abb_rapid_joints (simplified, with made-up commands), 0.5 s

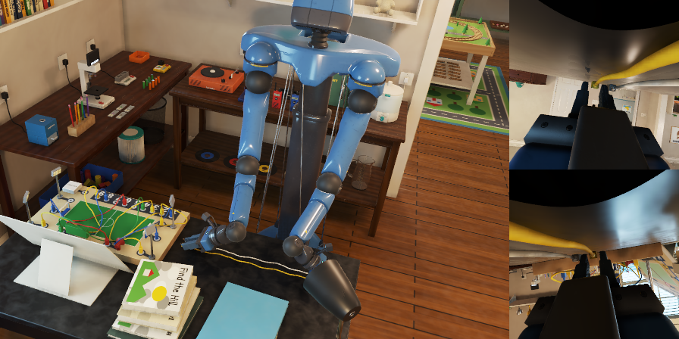R joints -10 34 47 -57 -94 -78, 616 -310 20, 1 -85 -53, 100 1 0, 22. L joints -13 36 44 -57 -95 -75, 620 283 21, 1 85 -53, -100 2 0, 22. Torso joints 597. Base. Camera 1930 234 1306, -81 -19 -55, -28 96 8
T_ROB_R: MoveAbsJ [-10.1,34.2,47.2,-57.1,-93.6,-77.7], v10, fine, tool0;
T_ROB_R: g_MoveTo 22.0;
T_ROB_L: MoveAbsJ [-12.9,36.1,44.0,-56.6,-94.7,-75.2], v10, fine, tool0;
T_ROB_L: g_MoveTo 22.4;
Set_torso [596.8];
Set_base [0.0,0.0,0.0];

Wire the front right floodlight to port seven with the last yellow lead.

T_ROB_R: MoveAbsJ [-9.8,34.5,46.3,-56.7,-92.7,-77.1], v10, fine, tool0;
T_ROB_R: g_MoveTo 0.0;
T_ROB_L: MoveAbsJ [-12.7,36.6,42.4,-56.5,-94.0,-74.3], v20, fine, tool0;
T_ROB_L: g_MoveTo 0.4;
Set_base [0.0,0.2,0.0];
